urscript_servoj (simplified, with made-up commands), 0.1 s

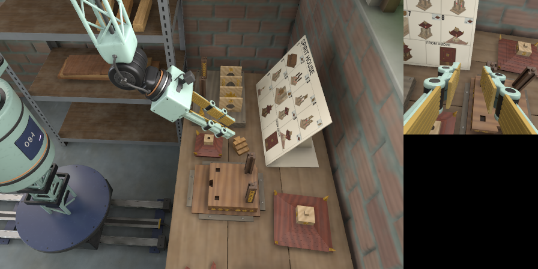R joints 2 39 133 -2 -41 0, 839 -23 227, 76 -1 -66, -1 -100 0, 38. Torso joints 202. Camera 812 -578 941, -5 59 -81, 100 6 -2
servoj([0.0379, 0.6788, 2.3203, -0.0332, -0.7138, 0.0024])
rq_move(200)
set_torso([0.202])

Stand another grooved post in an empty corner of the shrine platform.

servoj([-0.0523, 0.6709, 2.3551, 0.0574, -0.7382, -0.0075])
